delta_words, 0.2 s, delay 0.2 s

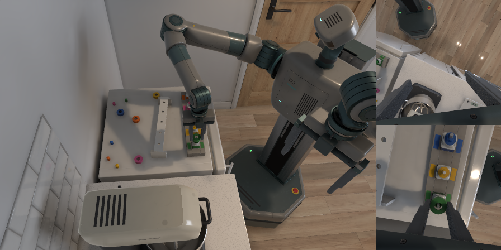R 72 991 692, 1 100 0, 99 -1 12, 38. L 323 589 323, 0 100 0, 64 0 -77, 128. Base. Camera 1940, 3 79 61, 100 -3 0

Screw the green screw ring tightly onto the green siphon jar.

R left 1 down 2 tipaway 0 close 10 L right 0 tipaway 0 B500500500
